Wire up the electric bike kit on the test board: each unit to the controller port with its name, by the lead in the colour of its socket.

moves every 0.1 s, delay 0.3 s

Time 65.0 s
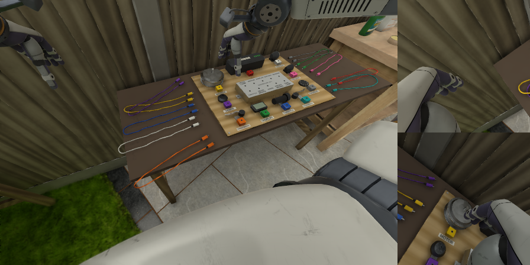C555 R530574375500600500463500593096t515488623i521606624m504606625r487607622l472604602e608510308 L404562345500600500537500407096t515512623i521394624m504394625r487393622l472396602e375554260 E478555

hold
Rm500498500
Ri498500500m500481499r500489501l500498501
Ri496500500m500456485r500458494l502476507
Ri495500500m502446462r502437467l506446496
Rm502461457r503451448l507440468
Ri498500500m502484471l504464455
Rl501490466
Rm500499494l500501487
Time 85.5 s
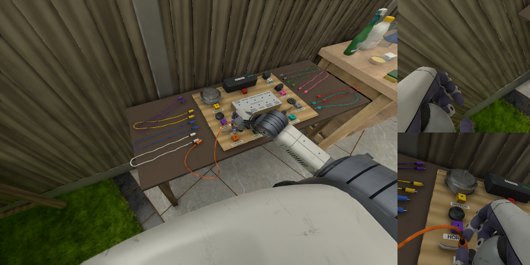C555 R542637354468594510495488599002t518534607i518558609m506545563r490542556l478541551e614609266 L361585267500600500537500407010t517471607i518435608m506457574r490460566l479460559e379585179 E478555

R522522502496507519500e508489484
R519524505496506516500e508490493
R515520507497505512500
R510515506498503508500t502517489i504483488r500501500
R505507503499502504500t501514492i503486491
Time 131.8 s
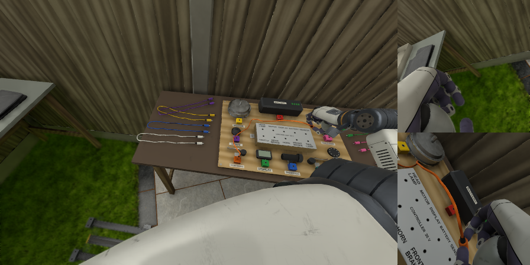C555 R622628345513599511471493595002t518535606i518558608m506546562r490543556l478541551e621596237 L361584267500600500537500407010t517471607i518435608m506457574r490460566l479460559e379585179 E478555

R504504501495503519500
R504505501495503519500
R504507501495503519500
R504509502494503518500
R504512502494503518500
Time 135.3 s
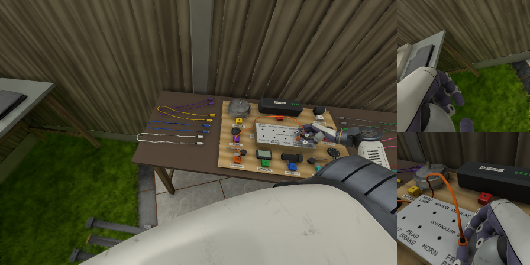C555 R620652347430572495488496599002t518535606i518559608m506546563r490543556l478542551e616607259 L361585267500600500537500407010t517471607i518435608m506457574r490460566l479460559e379585179 E478555

R500505499499504500500
R500506499499507500500
R500506499499509500500
R499506498499511500500
R499506498499513500500
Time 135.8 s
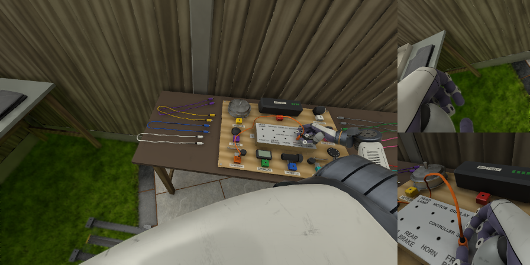C555 R620652348430572497492497600002t519535606i519559608m506546563r490543556l478542551e616607258 L361585267500600500537500407010t517471607i518435608m506457574r490460566l479460559e379585179 E478555

R499506498499513500500
R500506498499512501500
R500506499500508501500
hold
hold
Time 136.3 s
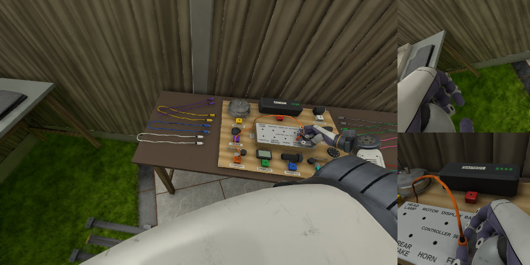C555 R620653348431572510511497599002t519535606i519559608m506546563r490543556l478542551e613610250 L361585267500600500537500407010t517471607i518435608m506457574r490460566l479460559e379585180 E478555

R499506499499500500500
R499506499499499500500
R499506499500492500500
R499506500501485500500
R499506500501480500500
R499506500500481500500
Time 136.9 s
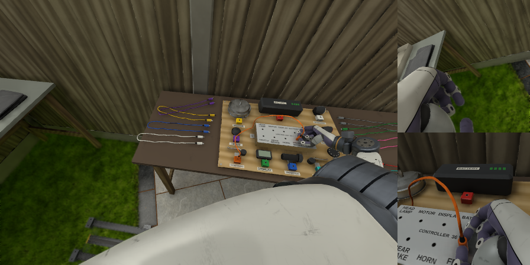C555 R620653348431571513516497599002t519535606i519559608m506546563r490543556l478542551e611611247 L361585267500600500537500407010t517471607i518435608m506457574r490460566l479460559e379585180 E478555

R499505499500491500500
R499506498501503500500
R499507497501511500500
R499507497500514500500
R499507498500515500500
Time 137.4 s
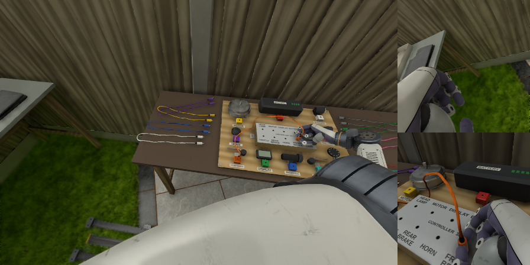C555 R620653347430571498491495600002t519535606i519558608m506546563r490543556l478542551e615608257 L361585267500600500537500407010t517471607i518435608m506457574r490460566l479460559e379585179 E478555

R499506498499514500500t501527479
R499506498499509501500e495503486
hold
hold
hold
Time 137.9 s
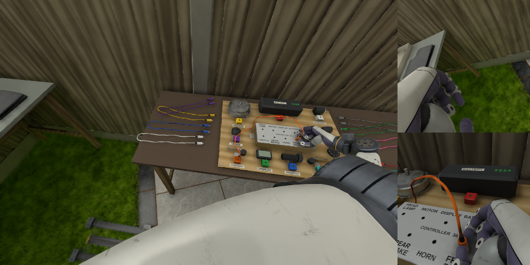C555 R620654348431571514513493599002t519536606i519559608m506546563r490543556l478542551e610612248 L361585267500600500537500407010t517471607i518435608m506457574r490460566l479460559e379585180 E478555

R500504500t501523483i505476482
R500501500t500520487i504479486m500500499r500501499
R500500500t499516490i503482489
R499498500t498512493i502486492
Rt498509494i501489493
Rt499508495i499491494
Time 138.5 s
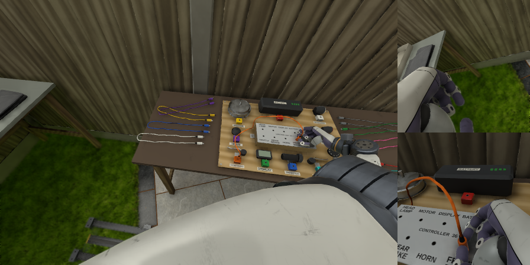C555 R620653348431571516516494598001t519536606i519559608m506546562r490543555l478542551e611612246 L361585267500600500537500407010t517471607i518435608m506457574r490460566l479460559e379585179 E478555

Rt501507496i499492495m500500501
Rt501504498i501494497
Rt501502499i501496498r500500501
Rm500499501r500499502l501499501
Rt501501499i501498499m500500501r500500501
